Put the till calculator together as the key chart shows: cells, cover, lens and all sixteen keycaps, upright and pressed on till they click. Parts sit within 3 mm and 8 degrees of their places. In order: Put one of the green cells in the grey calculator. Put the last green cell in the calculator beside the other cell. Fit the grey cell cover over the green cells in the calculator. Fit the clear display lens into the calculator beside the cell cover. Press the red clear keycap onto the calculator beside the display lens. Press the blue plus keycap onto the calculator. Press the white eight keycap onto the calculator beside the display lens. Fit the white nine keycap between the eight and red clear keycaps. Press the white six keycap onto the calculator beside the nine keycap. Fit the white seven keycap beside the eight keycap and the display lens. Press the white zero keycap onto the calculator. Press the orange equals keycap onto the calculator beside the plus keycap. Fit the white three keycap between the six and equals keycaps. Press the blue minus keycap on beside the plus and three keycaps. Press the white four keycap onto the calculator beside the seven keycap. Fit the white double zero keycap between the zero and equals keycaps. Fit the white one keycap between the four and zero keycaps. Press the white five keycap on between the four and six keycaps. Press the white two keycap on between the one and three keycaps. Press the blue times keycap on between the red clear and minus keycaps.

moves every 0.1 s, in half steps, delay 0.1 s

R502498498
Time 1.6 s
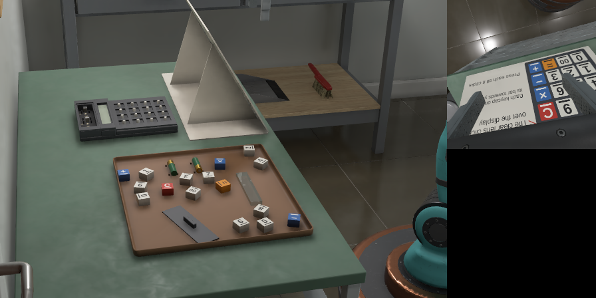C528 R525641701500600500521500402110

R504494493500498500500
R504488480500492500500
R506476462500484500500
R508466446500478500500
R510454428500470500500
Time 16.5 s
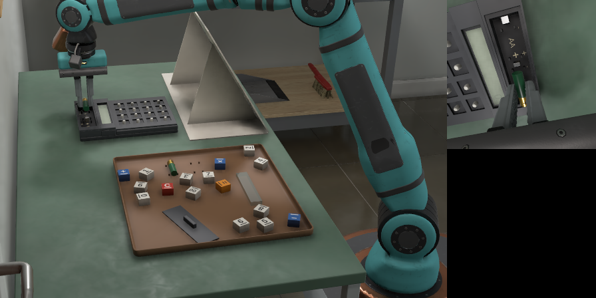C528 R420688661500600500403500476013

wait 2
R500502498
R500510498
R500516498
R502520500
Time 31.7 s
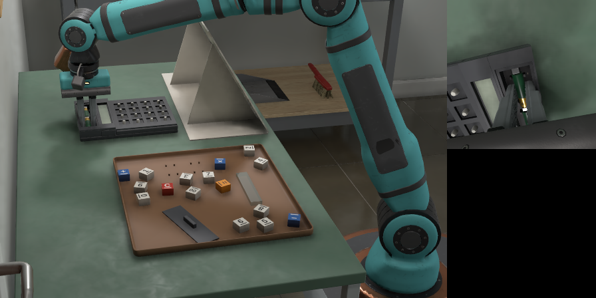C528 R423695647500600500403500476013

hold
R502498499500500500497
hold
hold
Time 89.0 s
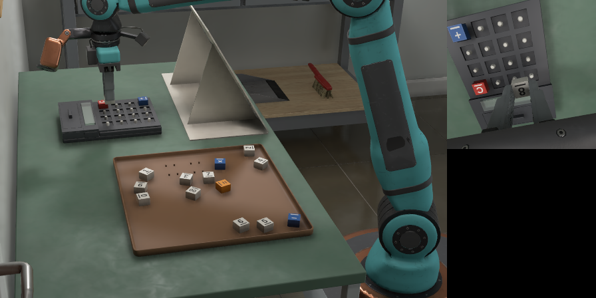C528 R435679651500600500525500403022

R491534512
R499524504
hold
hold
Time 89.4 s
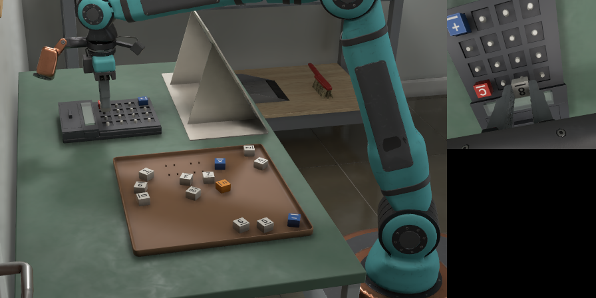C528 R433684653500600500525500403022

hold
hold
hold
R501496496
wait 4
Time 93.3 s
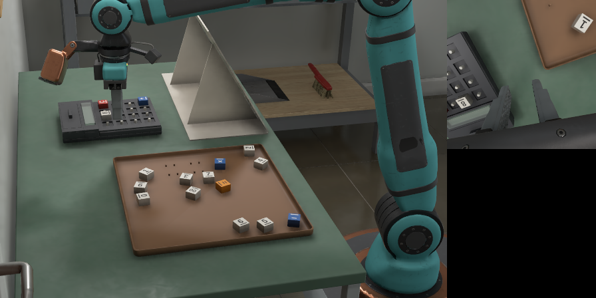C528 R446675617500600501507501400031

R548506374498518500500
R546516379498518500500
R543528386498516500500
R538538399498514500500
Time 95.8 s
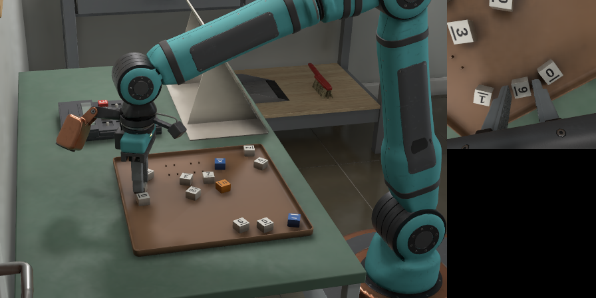C528 R461694576500600500488500401023

hold
R500492500
R500478500
R499460506500502500500
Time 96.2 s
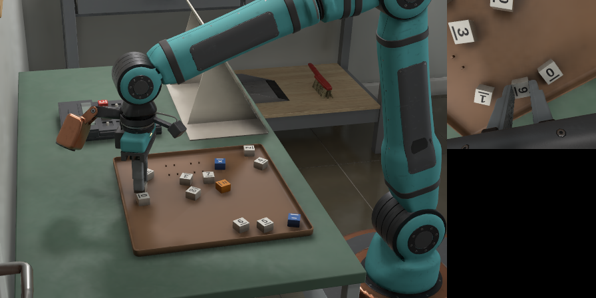C528 R461693576500600500488500401022

R496440517500506500500
R489430538500516500500
R480430563500528500500
R473438585500538500500
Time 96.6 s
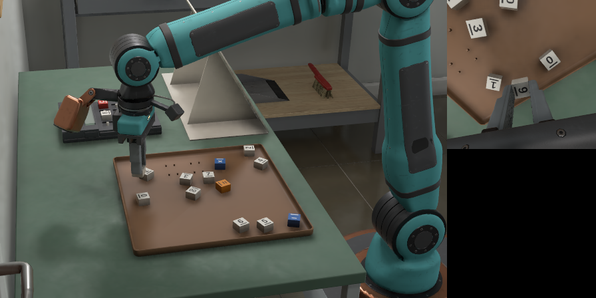C528 R459683582500600500480500402022

R467450599500542500500
R465462607500544500500
R462474610501546502500
R461484614503548501500
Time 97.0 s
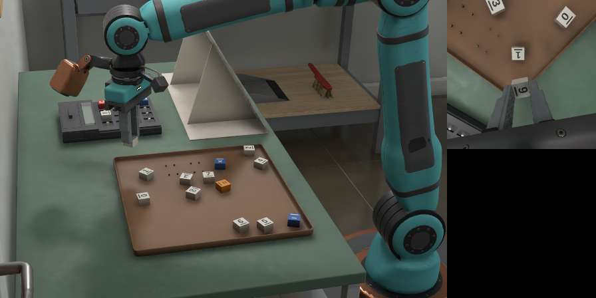C528 R454676597500600499458499409022

R460492612503548501500
R462496612502546499500
R462498610500546500500
R463498610501544502500
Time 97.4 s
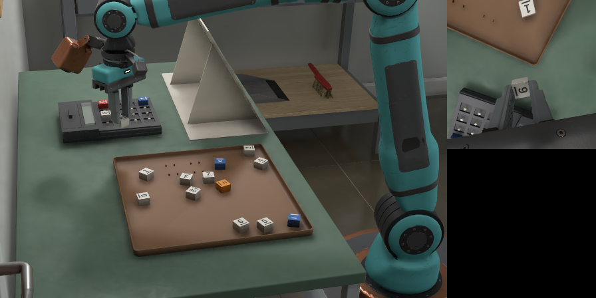C528 R446675618500600499432500427022

R463498609501544501500
R462500609503544500500
R463498609503546500500
R465500605503544500500
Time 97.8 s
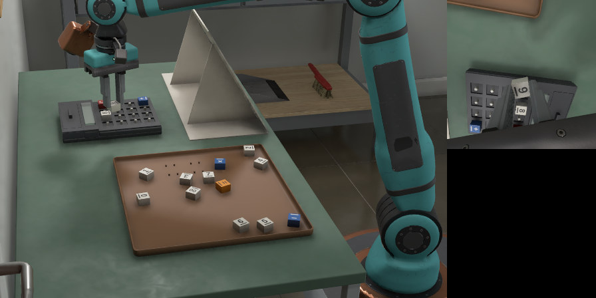C528 R441675635500600499417500445022

R467502601500542500500
R468510592500538500500
R472520584500532500500
R478530566502522501500
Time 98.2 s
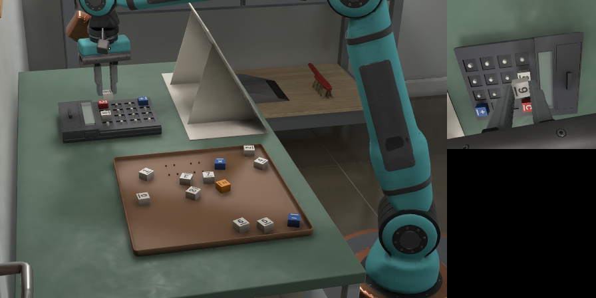C528 R434676652500600499405500467022

R486538544502512501500
R493538525502506501500
R498530508
R500518502
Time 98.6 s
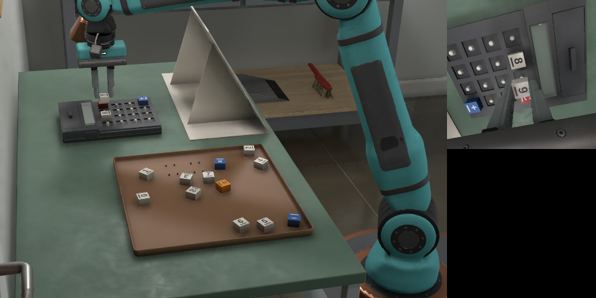C528 R432683660500600500403500475022

R502506499
hold
R502498499
hold
hold
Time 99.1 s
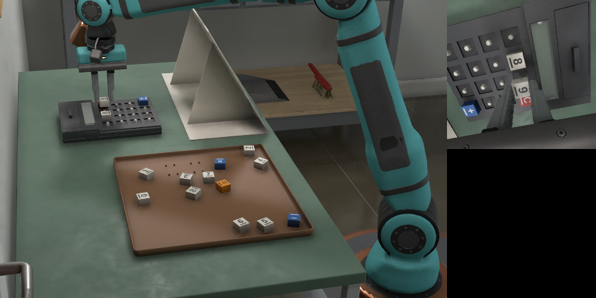C528 R432685661500600500403500475022

hold
hold
R503496497
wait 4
R500506498
R500514498
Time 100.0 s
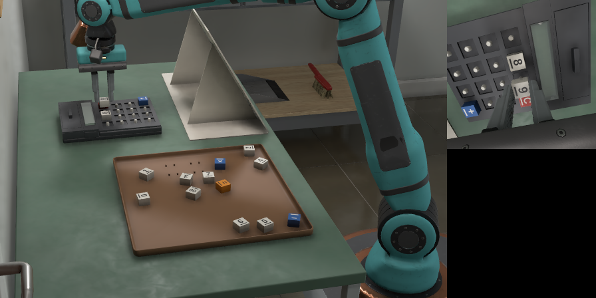C528 R432684660500600500403500475022

R502520499
R502520499
R505520497
R502520499
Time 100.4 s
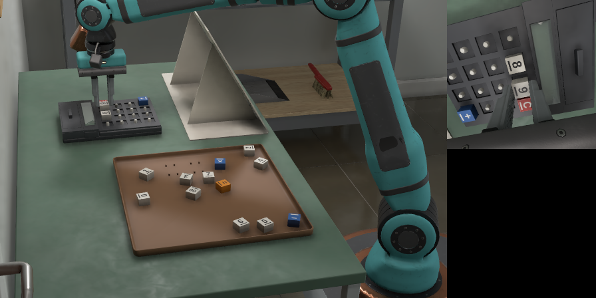C528 R432688660500600500403500475022

R502518499
R500516498
R502516499
hold
R502506499
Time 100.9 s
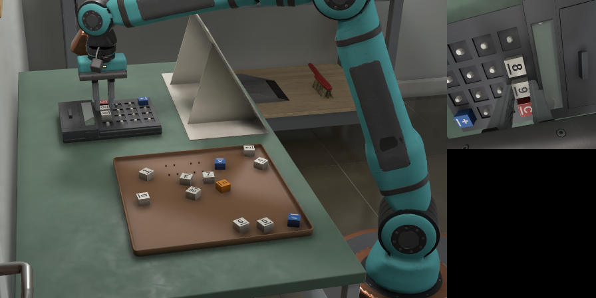C528 R432690660500600500403500475022

R502496499
R502494499
hold
hold
R502494499500500500510
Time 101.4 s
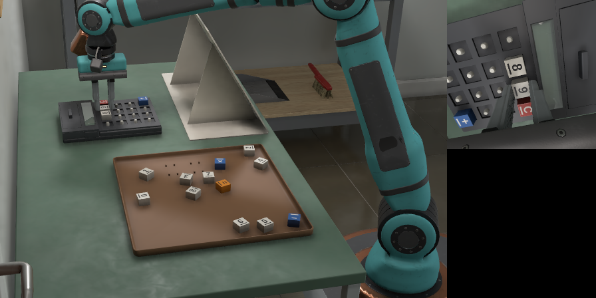C528 R432690660500600500403500475022

R502494499500500500509
hold
hold
R502494499
R502484499
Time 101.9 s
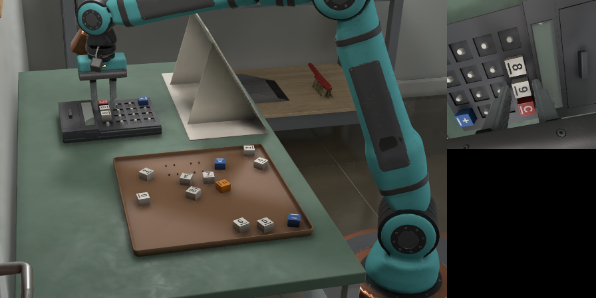C528 R432689660500600500403500475031

R503468497
R510452484
R522440469500498500500
R541440442500496500500
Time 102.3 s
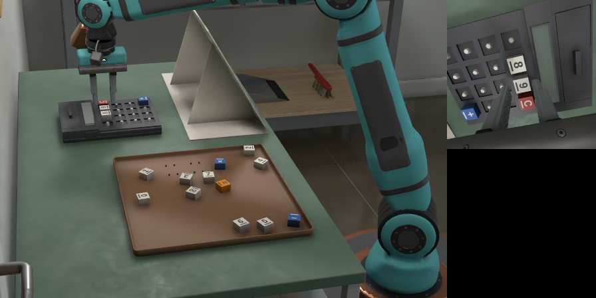C528 R433683658500600500403500475031

R555444421500494500500
R569458402500492500500
R575470392500490500500
R578486389500490500500
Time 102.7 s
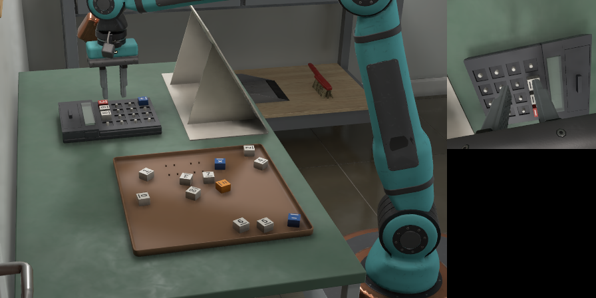C528 R443675643500600500404500471031

R579492386500490500500
R579496387500490500500
R581496386498490499500
R581498387498490499500
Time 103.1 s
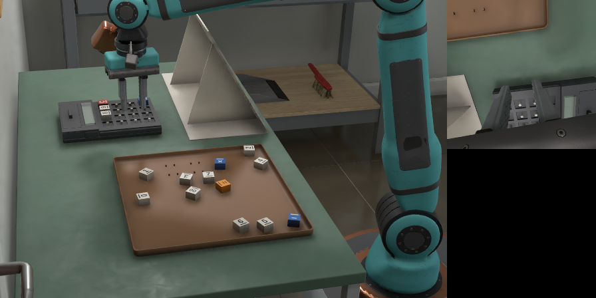C528 R455675626500600501406500466031

R582498385498490499500
R579498385498490499500
R579498385498490499500
R579498386498490499500
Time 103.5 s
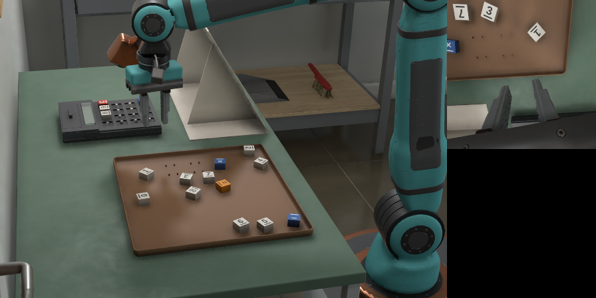C528 R470675604500600500409500460031

R580498384500490500500
R581498386500490500500
R580498385498490499500
R579498387498490499500
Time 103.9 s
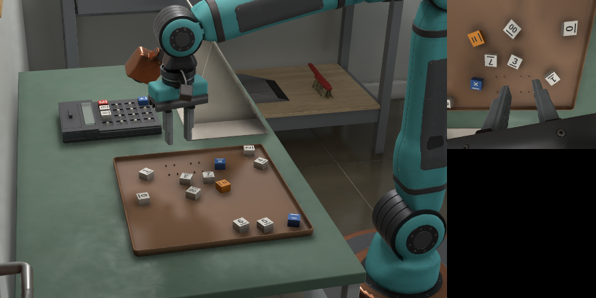C528 R484675584500600501411500454031

R579498388498490499500
R580502386498490499500
R580506386498490499500
R576514389498490499500
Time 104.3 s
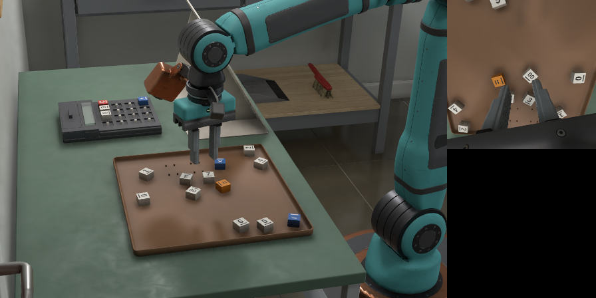C528 R497675565500600501414500449031

R572526396498492499500
R564538408498492499500
R554546423498494499500
R542554444
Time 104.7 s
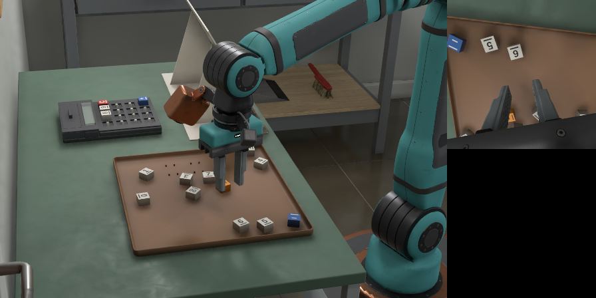C528 R508681548500600501417500445031

R528556461498498499500
R516554480
R507548490
R501536498
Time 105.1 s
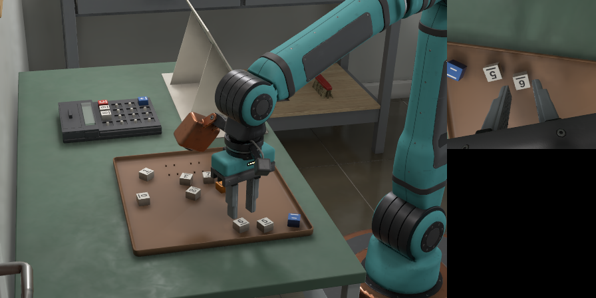C528 R512691543500600501417500444031

R501524503
R501510503
hold
hold
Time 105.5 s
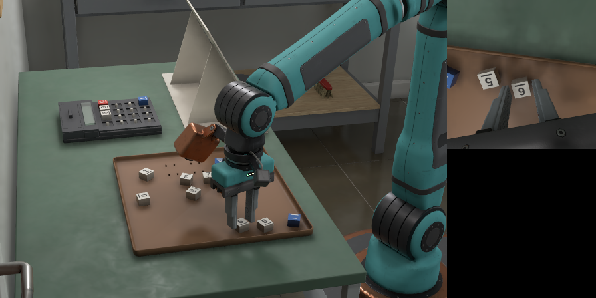C528 R512694543500600500417500444031

R502498501
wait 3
R501498503
R501498506
hold
hold
R502498501
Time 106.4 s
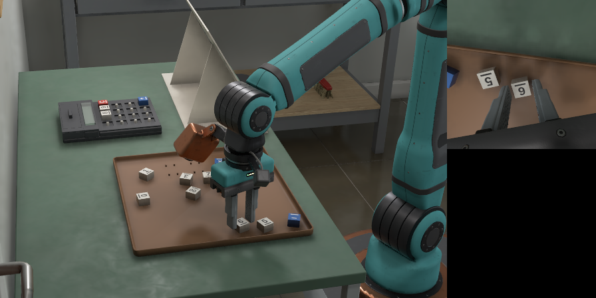C528 R512694544500600500417500444031

hold
hold
R502498501500500500469
hold
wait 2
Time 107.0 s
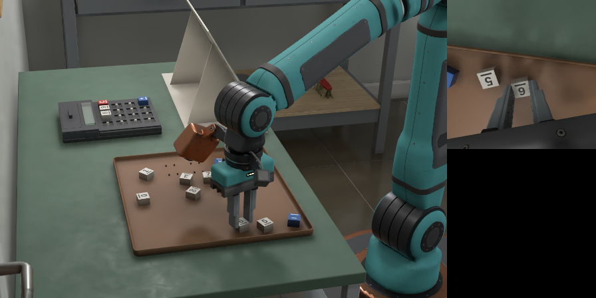C528 R512694544500600500417500444022

R502490501
R502478501
R498458506499498502500
R492440516499496502500
R480428537500490500500
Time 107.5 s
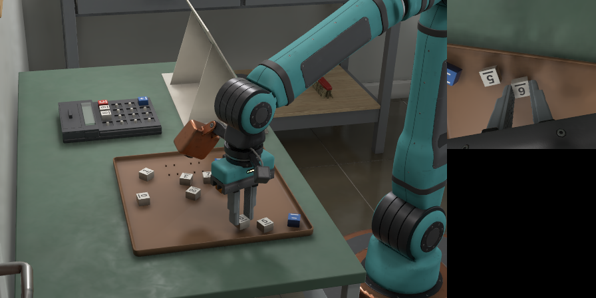C528 R512690544500600500417500444022

R465428561500484500500
R449436586500476500500
R440448603500470500500
R434462614500466500500
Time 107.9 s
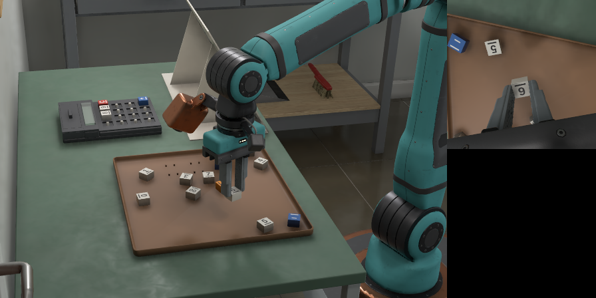C528 R505679554500600499424500435022

R431476618501464501500
R428486620501464501500
R428494620501464501500
R428498621501464502500
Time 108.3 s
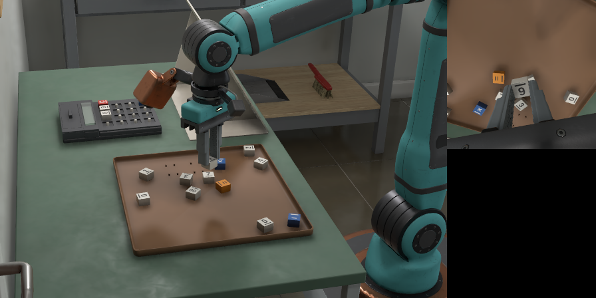C528 R493675574501600499439500421022

R428500622501464502500
R427498622502464503500
R430498622503462501500
R429500621503462501500
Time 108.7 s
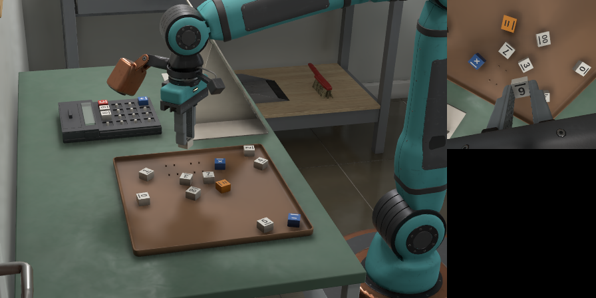C528 R481675595500600499458499409022

R428500621503462501500
R427500621501464502500
R428498620501464502500
R429500621500464502500
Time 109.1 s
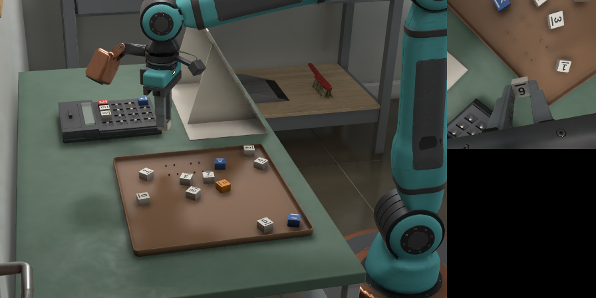C528 R470675613500600499476500403022

R429500619502464502500
R427500621502464500500
R427498620502464500500
R431500618502464500500
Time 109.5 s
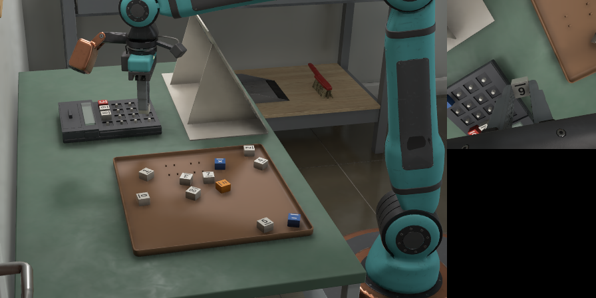C528 R457675633500600499498499400022

R435502610502466502500
R441510599502472502500
R450520586502480500500
R462530564500486500500
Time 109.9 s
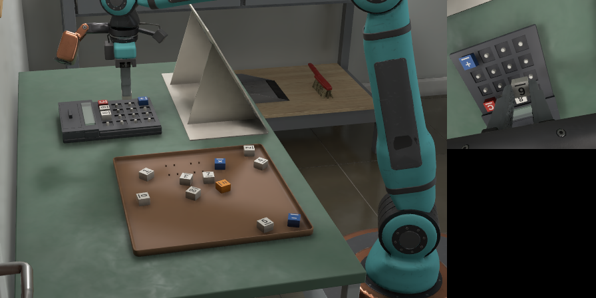C528 R444676655500600500520500402022

R475538542
R487536522
R496530509
R501518502
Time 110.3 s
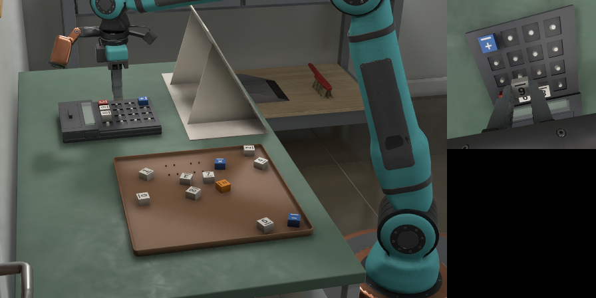C528 R439682662500600499524499403022

hold
hold
hold
hold
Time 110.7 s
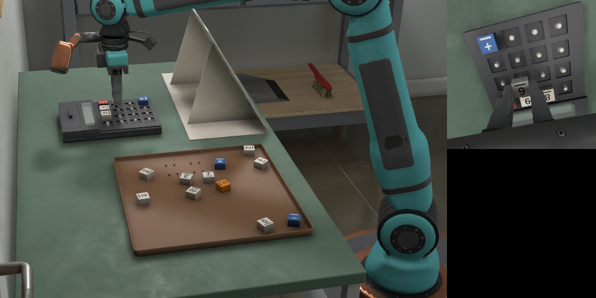C528 R439684663500600500524500403022

hold
R501496496
R501496494
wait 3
R504506499
R504516499
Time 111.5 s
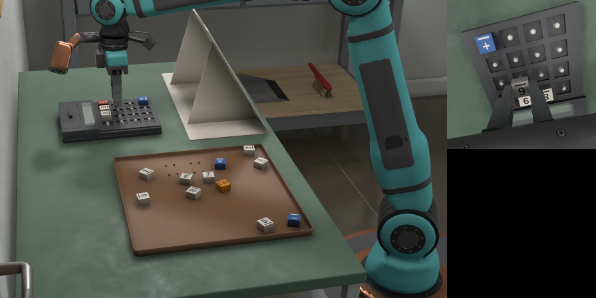C528 R439684662500600500524500403022

R504522499
R502522499
R502520499
R502520499
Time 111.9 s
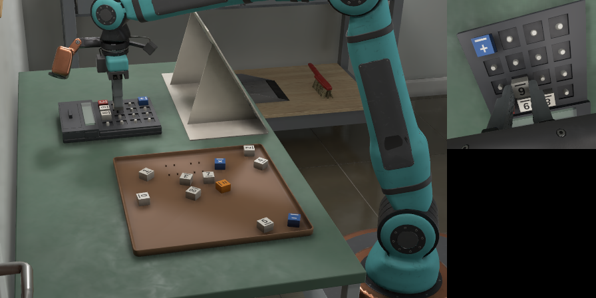C528 R440688662500600500524500403022

R502518499
R502516499
R502516499
R502514499
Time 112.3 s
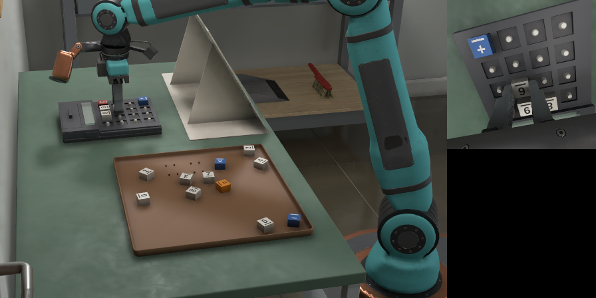C528 R439690662500600500524500403022

R502504499
R502496499
R502494499
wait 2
R502492499500498500510
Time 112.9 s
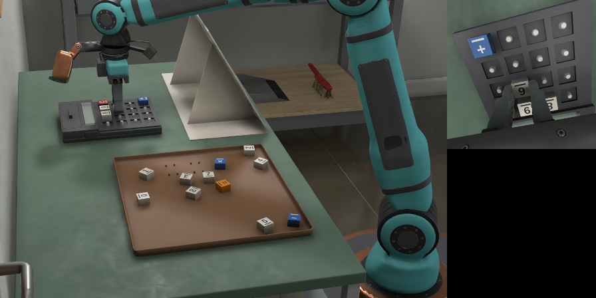C528 R439690662500600500524500403022

R502492499500500500509
R502494499
R502498499500500500500
R502496499
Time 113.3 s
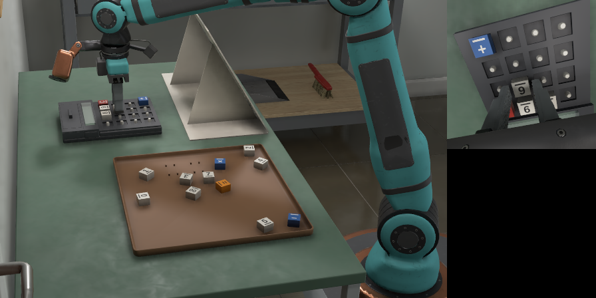C528 R440689662500600500524500403031

R502484499
R503470497
R512452486
R524442471
